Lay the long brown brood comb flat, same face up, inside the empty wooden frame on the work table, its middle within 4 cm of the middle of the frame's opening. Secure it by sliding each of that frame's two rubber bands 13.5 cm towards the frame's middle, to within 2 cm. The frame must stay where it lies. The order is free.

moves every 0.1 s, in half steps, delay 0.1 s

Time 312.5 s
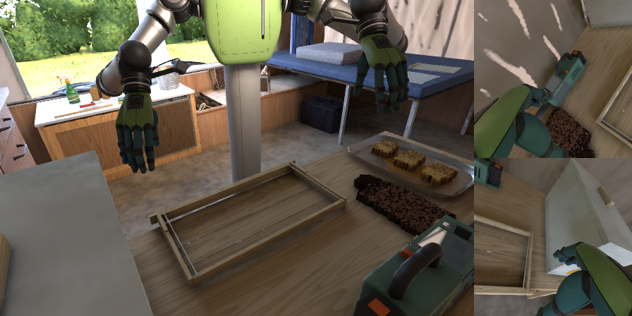C530 R449572389501600499512499401096t515488623i521606624m504606625r487607622l472604602e395552477 L574552406500600500488499599096t515512623i521394624m504394625r487393622l472396602e624537489

hold
Lt500501499i500498499
Lt500508497i500491496m500495498r500498499
Lt499515492i500484491m500490494r500492495l499495497
Lt501520487i500478485m500481487r500485490l499489492
Lt500517486m500481486r500483488l498482484
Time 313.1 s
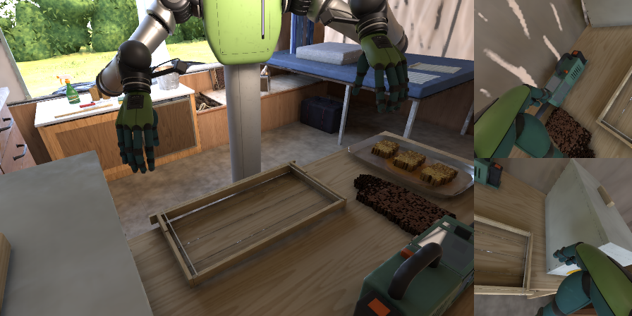C530 R449572389501600499512499401096t515488623i521606624m504606625r487607622l472604602e395552477 L574552406500600500488500599096t515519620i521389622m504389623r487391620l472395602e624537489

Li500489489l499486487
Lm500493494r500492494
Lr500494495l499496495
Li500502501m500501501r500498498l500499499
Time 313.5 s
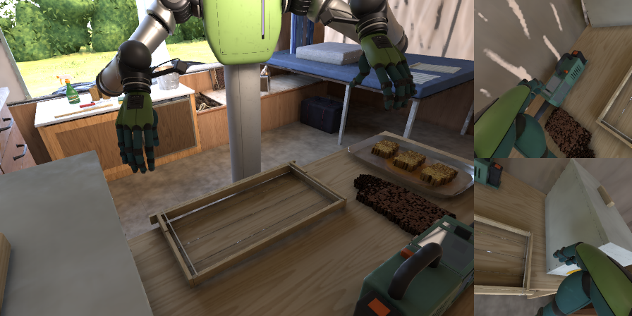C530 R449572389501600499512499401096t515488623i521606624m504606625r487607622l472604602e395552477 L574552406500600500488500599096t515536607i521371608m504371609r487374608l470378587e624537489

L505508498500490500500t500498502m500501501
L513520492497476501500t500492506i500506504m500503502r500501501
L519530490497466501500t500498502i500501501m500501501r500501501
L520530490497464501500t500492506i500505503m500504502
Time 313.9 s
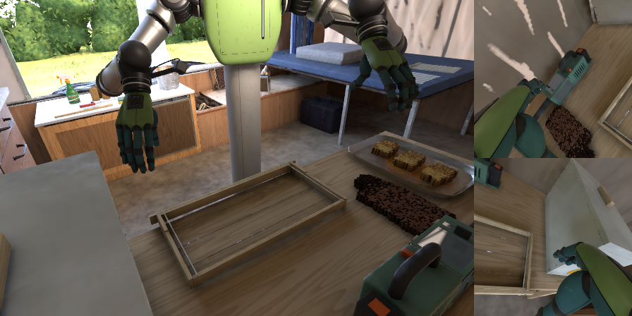C530 R449572389501600499512499401096t515488623i521606624m504606625r487607622l472604602e395552477 L576554405499600499479500598096t515534608i521373609m504371610r487372606l470377586e624538489

L520530490496464501500t500503498i500498499m501500500
L520530490498464499500t500502498m501500500
L520530490498462499500t500504497m500499500
L520530490496464501500i500499500
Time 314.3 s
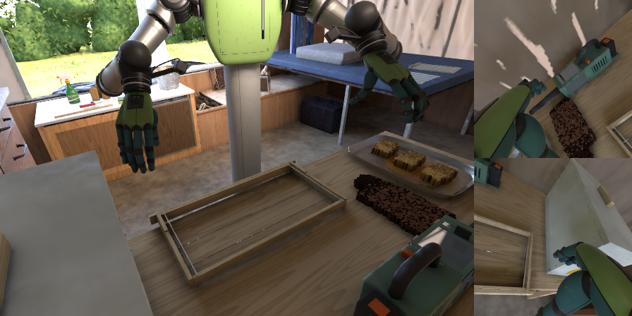C530 R449572389501600499512499401096t515488623i521606624m504606625r487607622l472604602e395552477 L580561402499600497453502588096t515532610i521374610m505373611r487372607l470377586e620542489

L520530490496464501500
L520530490498464499500
L519530490498464499500
L519530490497464501500
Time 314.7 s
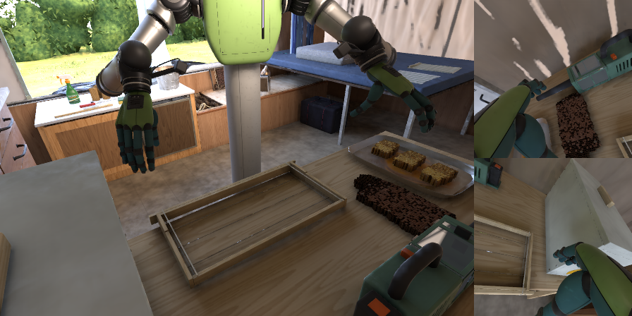C530 R449572389501600499512499401096t515488623i521606624m504606625r487607622l472604602e395552477 L584567400499600495433503574096t515533609i521373610m504373611r487372607l470377586e616546487

L519530490497464501500e481508487
L520530490498464499500
L520530490496464499500
L519530490496464501500
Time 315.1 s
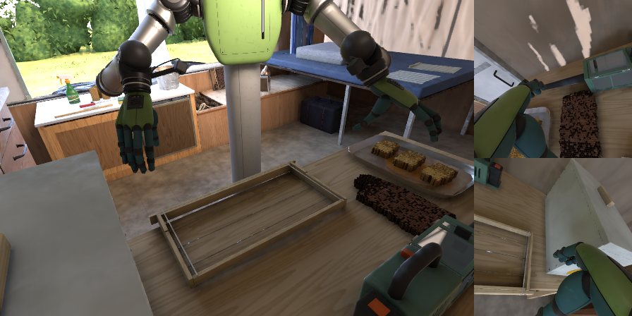C530 R449572389501600499512499401096t515488623i521606624m504606625r487607622l472604602e395552477 L589574398501600493413504550096t515533609i521373610m504373611r487372607l470377586e611549484

L516530491497464501500
L516532491497464501500
L516534491498464499500
L515534493498464499500
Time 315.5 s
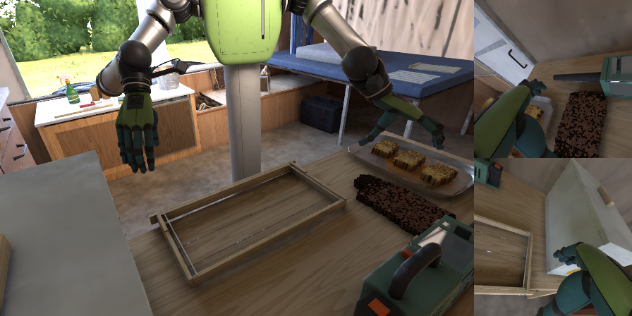C530 R449572389501600499512499401096t515488623i521606624m504606625r487607622l472604602e395552477 L593580396502600491404504527096t515533609i521373610m504373611r487372607l470377586e605552481

L513532492496464501500
L513534494496464501500
L511534493498464499500
L509536493498464499500
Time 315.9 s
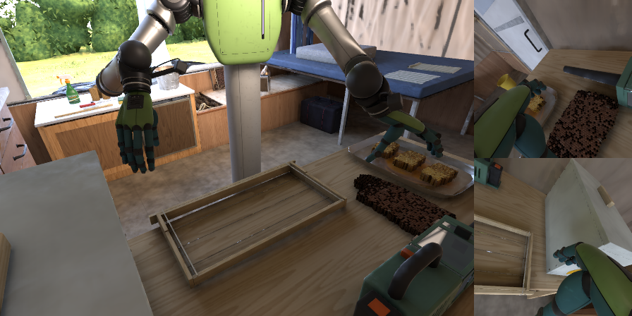C530 R449572389501600499512499401096t515488623i521606624m504606625r487607622l472604602e395552477 L596588394504599490400504499096t515533609i521373610m504373611r487372607l470377586e598554478

L508536494496466501500
L507536498496464501500e471494479
L505536498497464501500
L505536498497464501500
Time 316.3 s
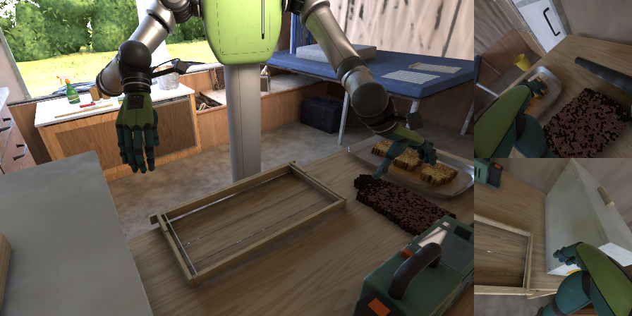C530 R449572389501600499512499401096t515488623i521606624m504606625r487607622l472604602e395552477 L598596393507599489404503471096t515533609i521373610m504373611r487372607l470377586e590553473

L503538497498470499500
L501540498498480499500
L500530500
L502514501500496500500
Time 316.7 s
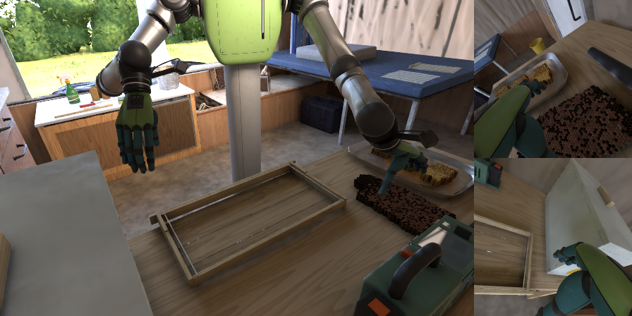C530 R449572389501600499512499401096t515488623i521606624m504606625r487607622l472604602e395552477 L599605392509599489415502448096t515533609i521373610m504373611r487372607l470377586e583551468

L500502500
hold
hold
L501512498500502500500
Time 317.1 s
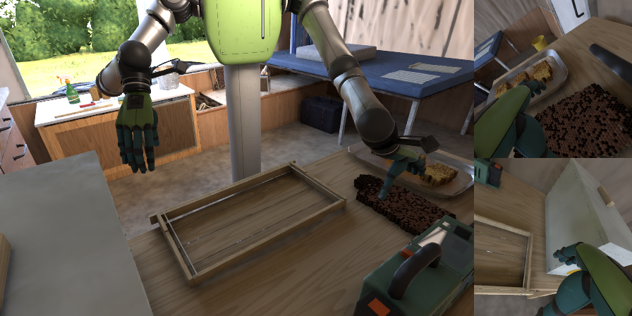C530 R449572389501600499512499401096t515488623i521606624m504606625r487607622l472604602e395552477 L599607392510599490416502446096t515533609i521373610m504373611r487372607l470377586e582551468

L501530496
L499540496500502500500
L499538496
L499532496
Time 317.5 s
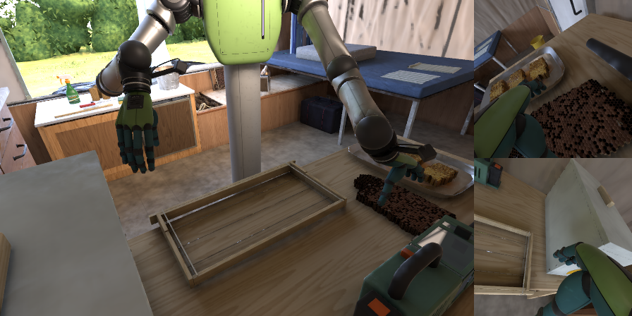C530 R449572389501600499512499401096t515488623i521606624m504606625r487607622l472604602e395552477 L600612392509599490415502447096t515533609i521373610m504373611r487372607l470377586e579551467

L501524498
L500518500
hold
hold
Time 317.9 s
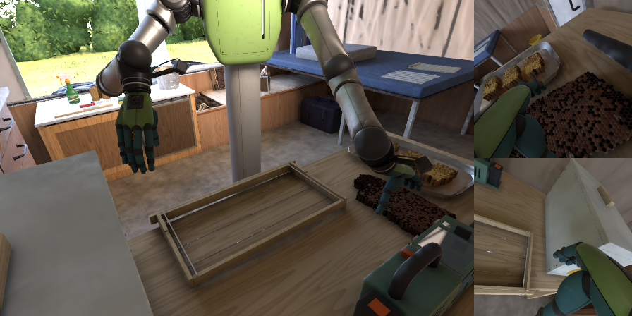C530 R449572389501600499512499401096t515488623i521606624m504606625r487607622l472604602e395552477 L600618391509599489415502447096t515533609i521373610m504373611r487372607l470377586e576550465

hold
hold
L500504500
L500508500
L500508500
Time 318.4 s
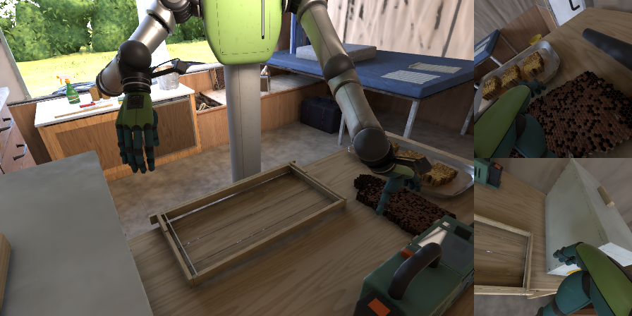C530 R449572389501600499512499401096t515488623i521606624m504606625r487607622l472604602e395552477 L600619391509599489415502447096t515533609i521373610m504373611r487372607l470377586e576550465

L500510500
L500510500
L500510500
L500512500
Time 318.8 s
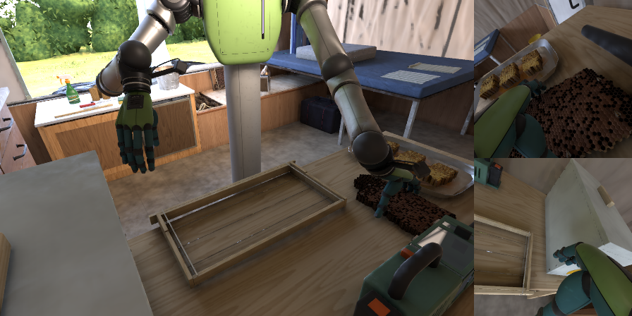C530 R449572389501600499512499401096t515488623i521606624m504606625r487607622l472604602e395552477 L599621391509599489415502447096t515534609i521373610m504373611r487372607l470377586e575549464

L500498500
hold
hold
hold
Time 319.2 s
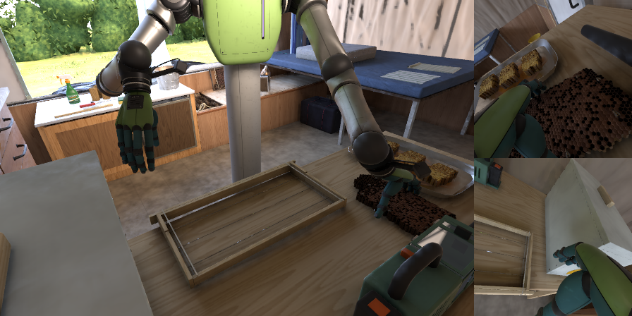C530 R449572389501600499512499401096t515488623i521606624m504606625r487607622l472604602e395552477 L600621391509599489415502447096t515534608i521373610m504373611r487372607l470377586e575549464

hold
hold
L499500502t500496504i500506504m500504503r500504503l501504504
L499498502t500490508i500511509m500510508r500509507l502509509
Lt500488509i500513510m500512509r500511509l502510510
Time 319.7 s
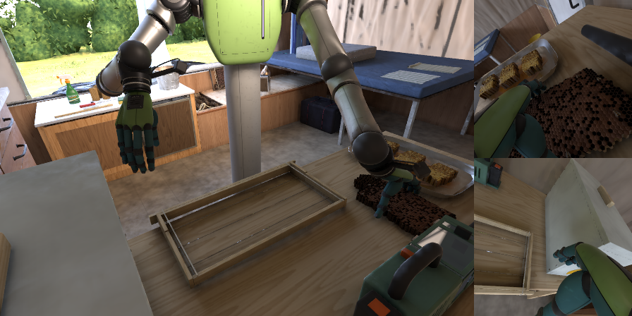C530 R449572389501600499512499401096t515488623i521606624m504606625r487607622l472604602e395552477 L599621391509599489415502447096t515534609i521374611m504373612r487373607l470378587e575549464

Lt500489507i500508506r500511508l501509508
Lt500493504i500506502m500502499r500501500l500504504
L498506499499500502500t500499499i500506501m500501498r500503501
Lt499499499
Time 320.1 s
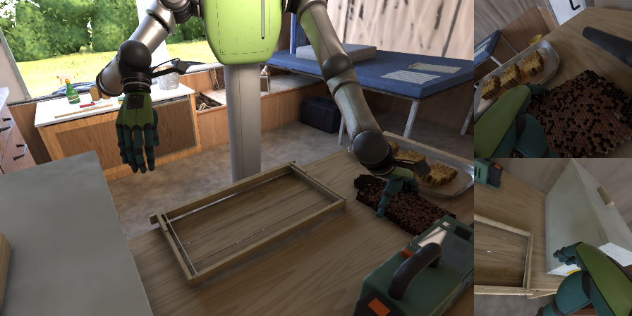C530 R449572389501600499512499401096t515488623i521606624m504606625r487607622l472604602e395552477 L600620391510599490415503447096t516527615i521381617m504380618r487380614l472389597e575549465

Li500505502m500502500r500501500
Lt499495503i500507504m500504503r500501500l500502501
Lt499496503i500508505m500505503l500503502
Lt499495503i499510505m500506503
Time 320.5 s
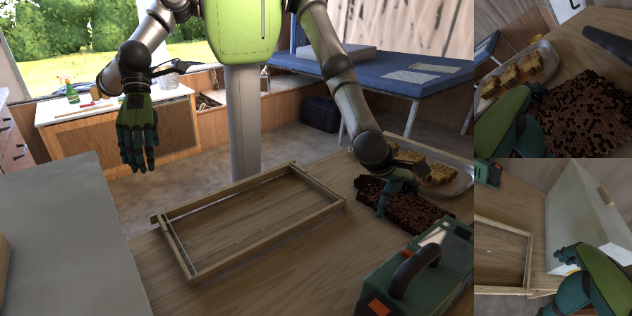C530 R449572389501600499512499401096t515488623i521606624m504606625r487607622l472604602e395552477 L600620391510599490415503447096t516525615i521382616m504380616r487379613l472389598e575549464

Lt499492503i499511505m500507503l499502502
Lt500490504i499511505m500507503
Lt500490504i499511505l499502501
Lt500490504i499512505m500507502l500503502
hold
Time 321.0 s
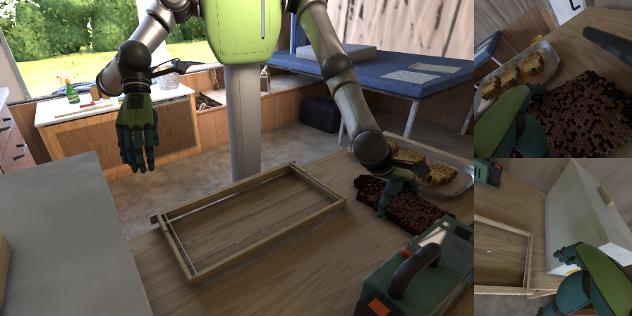C530 R449572389501600499512499401096t515488623i521606624m504606625r487607622l472604602e395552477 L600620392510599490415504447096t515523617i521383618m504382619r487381613l472391599e575549464

Lt500489504i500513505m500508502r500501501
hold
Lt500487504i499514505r500502501
L496500499496500505500t500486504i499515505m500508502r500503501l500503502
L496494501t500485505m500509503
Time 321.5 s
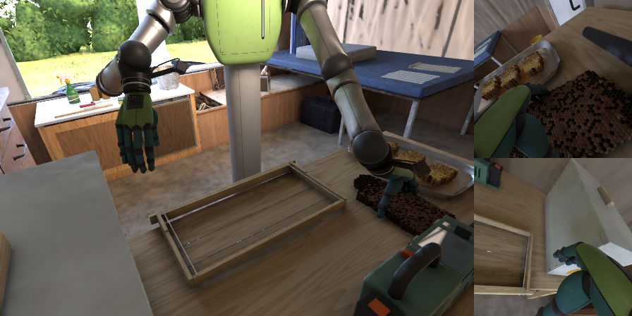C530 R449572389501600499512499401096t515488623i521606624m504606625r487607622l472604602e395552477 L600620391510599490415503447096t516522617i521384619m504382619r487381614l472392600e575549464

L495486502
L496474505t498483505i499515505
L495464507
L497456509t498481506i500516506r500502501
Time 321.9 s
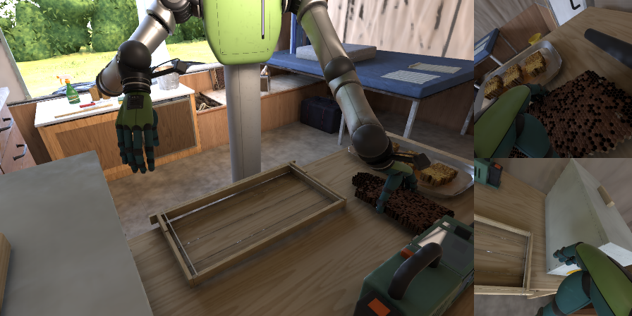C530 R449572389501600499512499401096t515488623i521606624m504606625r487607622l472604602e395552477 L598616392508599489415501447096t516522617i521385619m504384620r487383615l472393601e578552467

L497450509t499480506m500509502
L494452511t499479506r500503502l499500500
L497472508t499477506i500516505
L499488502t499476506i499517505r500504502
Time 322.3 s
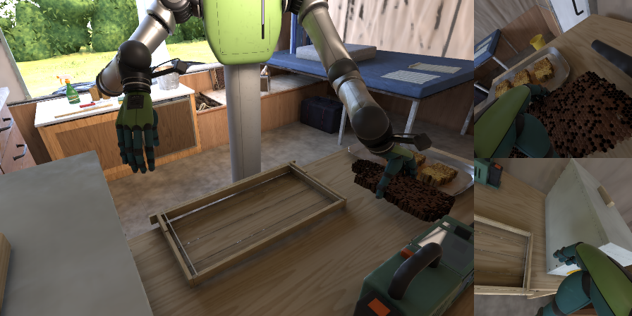C530 R449572389501600499512499401096t515488623i521606624m504606625r487607622l472604602e395552477 L597607395508599488415501447096t515523617i521386620m504384620r487383615l472393601e582554471

Lt500475507r500505502l500501500
hold
L496496499t500473507i500518505m501510501r501505502
L475492498500502500500t499471507i500518505r501505502l500499500
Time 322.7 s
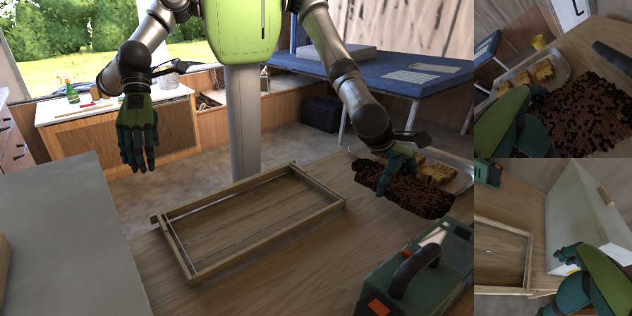C530 R449572389501600499512499401096t515488623i521606624m504606625r487607622l472604602e395552477 L597606395508599489415501447096t516523617i521386620m504385620r487384616l472394601e583554471

L452488498500508500500
L437488497500520500500t499470508i499519506r500506503
L435490498500530500500
L433490498500536500500e498514512
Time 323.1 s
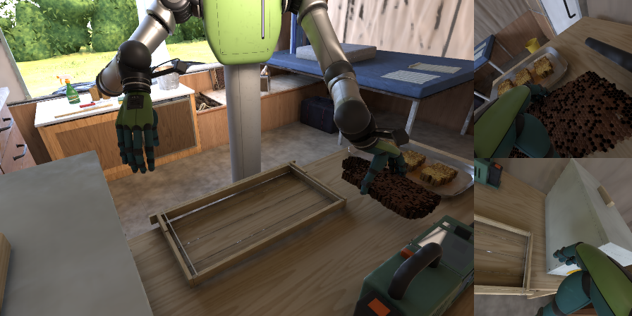C530 R449572389501600499512499401096t515488623i521606624m504606625r487607622l472604602e395552477 L587604394507599488410501457096t515523618i521387620m504385620r488385616l472393601e580556471

L431490497499536497500i500518505m500509502r500507503e499510510
L431492497499536497500
L433494498500536500500
L431496497500536500500t499469507r500508503
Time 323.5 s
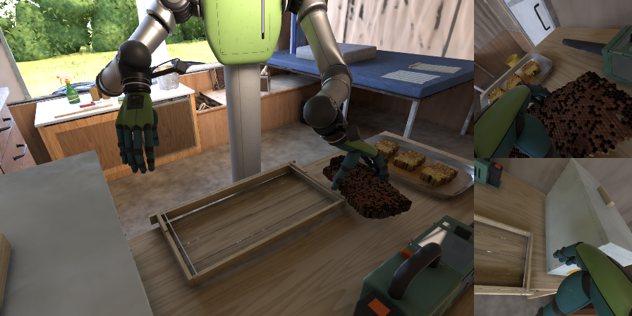C530 R449572389501600499512499401096t515488623i521606624m504606625r487607622l472604602e395552477 L572603393505599486401502483096t515523618i521388620m504386620r487386617l472393601e579559474

L433496498500536500500
L431498497500536500500
L434498496500534500500
L434498496500534500500
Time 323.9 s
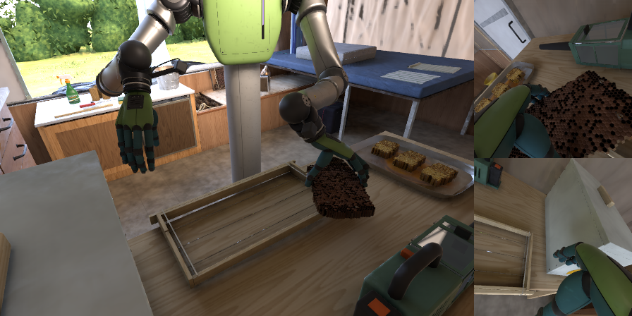C530 R449572389501600499512499401096t515488623i521606624m504606625r487607622l472604602e395552477 L556603393501599485401502511096t516523618i521387620m504386620r487386617l472393601e576561475

L431496497498536499500r500509503e492500497
L431498497499536497500e493498495
L434498496500536500500e489498496
L433498498500536500500e489500496
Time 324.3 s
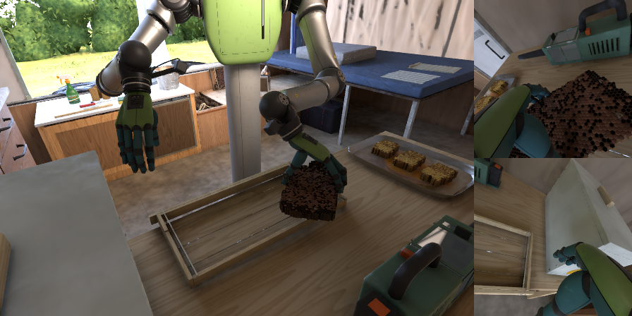C530 R449572389501600499512499401096t515488623i521606624m504606625r487607622l472604602e395552477 L541603392498599485407504537096t516522618i521387620m504386620r487386617l472393601e574561475

L433498498500534500500e487498495
L431500497500534500500e485498495
L434502496500536500500e485498495
L434504496498536499500t497471507i500517505r501510504e485496495
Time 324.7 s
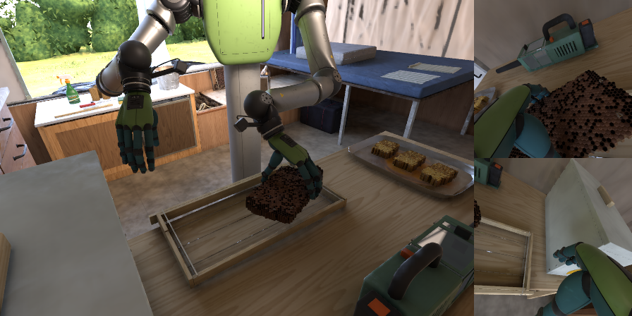C530 R449572389501600499512499401096t515488623i521606624m504606625r487607622l472604602e395552477 L526603391495599487421504561096t516522618i521387620m504386620r487386617l472393601e570561474

L434504496498536499500e484496492
L433506498500534500500e481496493
L436508496500534500500r501512504e481494493
L444508497500524500500e477494492
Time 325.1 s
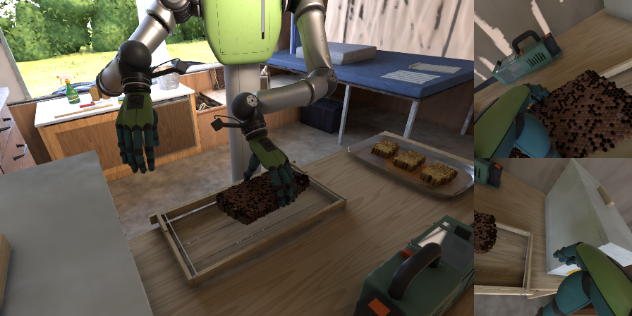C530 R449572389501600499512499401096t515488623i521606624m504606625r487607622l472604602e395552477 L511605391492599488440505580096t516523618i521387620m504386620r488386618l472393601e566560472

L454508499500514500500
L473504499
hold
hold
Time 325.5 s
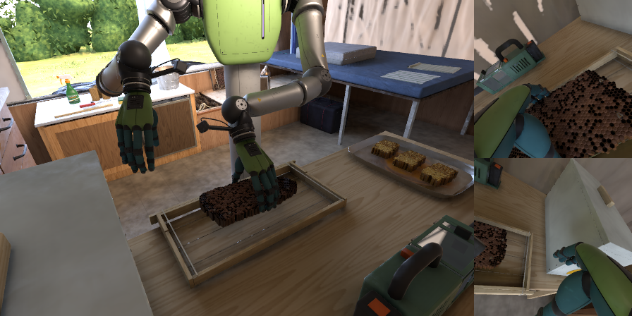C530 R449572389501600499512499401096t515488623i521606624m504606625r487607622l472604602e395552477 L503607390491599489448505585096t516523618i521387620m504386620r488386618l472393601e561559471

hold
L501512504501502496500
L500528506505502493500t496471507i500516505r500512504e494494494
L499532504505502493500e496486486
L499526502e501484485
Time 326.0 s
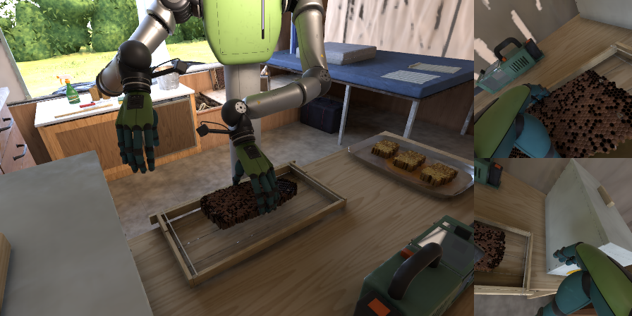C530 R449572389501600499512499401096t515488623i521606624m504606625r487607622l472604602e395552477 L503610391494599491449505586096t516523618i521387620m504386620r488386618l472393601e561559471

L499522502e501488490
L500518500e500492494
L500508500e499496496
Lr501513504
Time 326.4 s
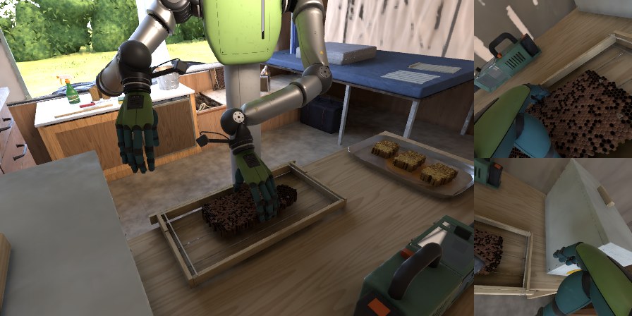C530 R449572389501600499512499401096t515488623i521606624m504606625r487607622l472604602e395552477 L503615391495600492449505586096t515523618i521387620m504386620r487386618l472393601e561556469

hold
hold
L500500500
L500504500e498494495
L498508499e499490491
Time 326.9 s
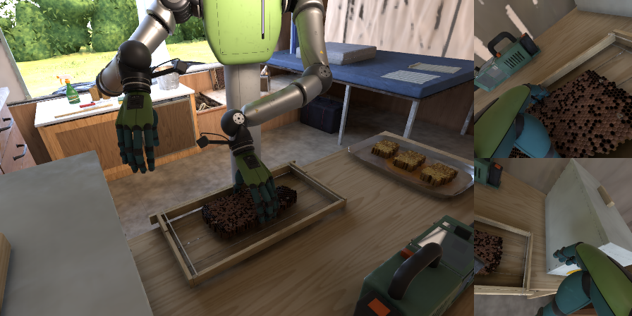C530 R449572389501600499512499401096t515488623i521606624m504606625r487607622l472604602e395552477 L503616391495600492449505586096t515523618i521387620m504386620r488386618l472393601e561556468

L498508499e499490491
L500508500500498500500e498492493
L500508500e498492493
L500498500500500500500e501504504
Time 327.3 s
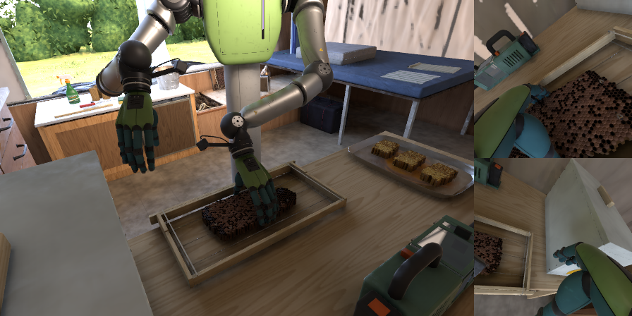C530 R449572389501600499512499401096t515488623i521606624m504606625r487607622l472604602e395552477 L503618391495600492449505586096t514523618i521387620m504386620r488386618l472393601e561554467

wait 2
L500498500
hold
Lt499471507i500514504r500514504
L500502500t500483506i500507503m500504501r500507502
Lt500501500i500499500m500499500r500499500
Lt500501499i500499499m500499499r500499499l500499499
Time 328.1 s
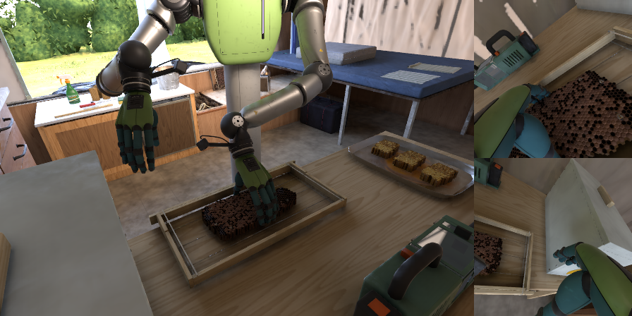C530 R449572389501600499512499401096t515488623i521606624m504606625r487607622l472604602e395552477 L503618391495600492449505586096t515523618i521387620m504386620r487386618l472393601e561555467

Lt500501499i500499499m500499499r500499499l500498498
L502502501t498501499i500499499m500499498r500499499l500497497
Lt499502498i500498499m500498498r500498499
R499504502 Lt501506495i500493494m500493494r500493494l500491493
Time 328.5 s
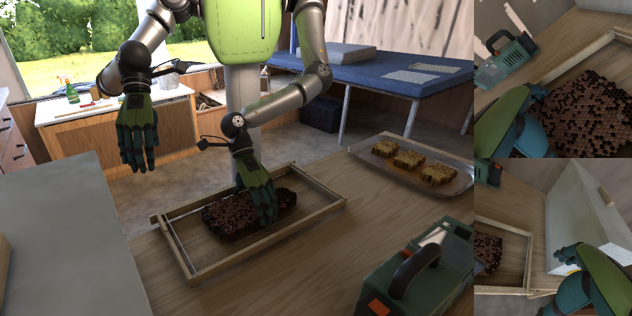C530 R449572389501600499512499401096t515488623i521606624m504606625r487607622l472604602e395552477 L503618391495600492449504586096t515526616i521384618m504383618r487383617l473394601e561555467

R497510503 L500502500t500505496i500493494m500492494r500492493l499487489
R494516504 L500492500t498502497i500495496m500495497r500495495
R494520506500498500500 L500474500i500499499m500500501r500499499l499493494
R493522508 L500456500t499498501i500501501
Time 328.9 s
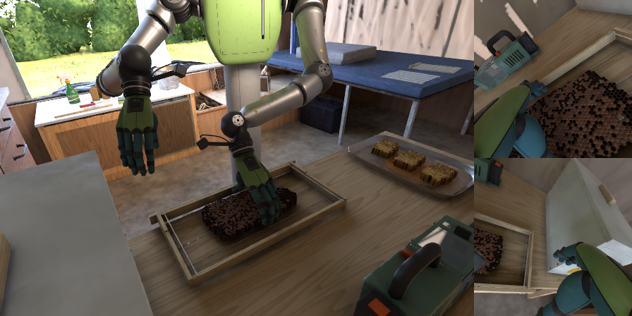C530 R448574390501600499512499401096t515488623i521606624m504606625r487607622l472604602e394552478 L503617391495600492449505586096t515532611i521377613m504376613r487376610l472383592e561555467

R491524507 L499440502t501498502
R490526509500498500500 L509432512501506498500t501498502e532482488
R490530509 L522428527501514498500e562482492
R492534510500498500500 L540446550501524496500
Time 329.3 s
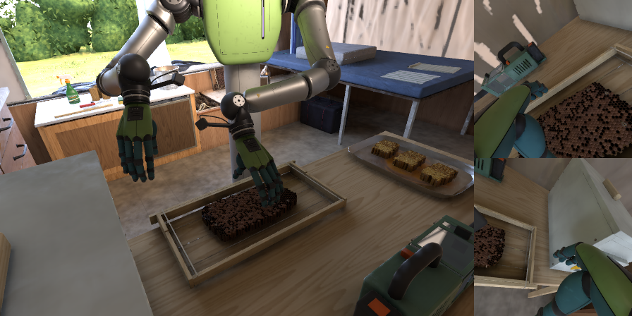C530 R446580392501600499514499401096t515488623i521606624m504606625r487607622l472604602e392553482 L504603393495600491452505588096t515529613i521378614m504378615r487377611l471381590e566552465

R490536509 L556472570503532497500
R490538511500498500500 L564494582503536497500
R490540509 L568500583503538497500e615492547
R491538507499498502500 L566500585503538497500e612482550
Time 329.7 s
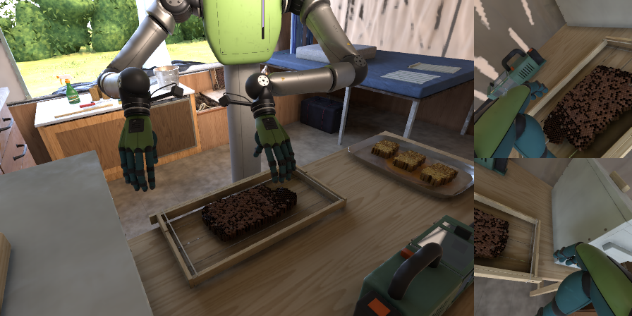C530 R444588394501600499515499401096t515488623i521606624m504606625r487607622l472604602e391554487 L517597409496600493474505597096t515529613i521378614m504378615r487377611l471381590e588551470

R494536506 L568500585504538495500e608476555
R496532505500498500500 L568502585504538495500e603470562
R497530503 L568502585505538498500e599462567
R497526503502498501500 L568502585505538498500e596456572
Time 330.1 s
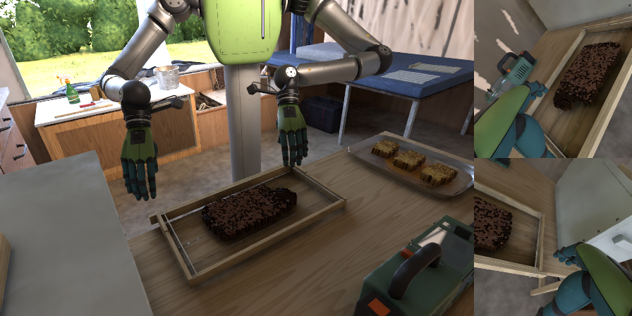C530 R443596395500600499517499401096t515488623i521606624m504606625r487607622l472604602e390556490 L531597427498600496503504600096t515529613i521378614m504378615r487377611l471381590e612546482

R499524504 L566500585503538497500e587448577
R499522502500498500500 L561510579503536497500
R500520500 L551526565503532497500
R498518499 L537540545503524497500
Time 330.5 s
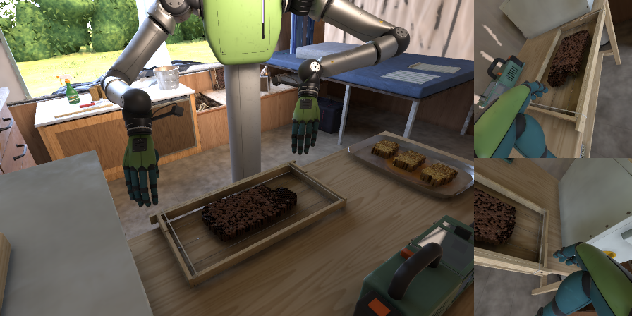C530 R443601395500600500518500402096t515488623i521606624m504606625r487607622l472604602e391557491 L545598445500600498530502595096t515529613i521378614m504378615r487377611l471381590e631536499

R500516500 L522548527503516499500
R500510500 L509538510502508501500
R500504500 L503518503
hold
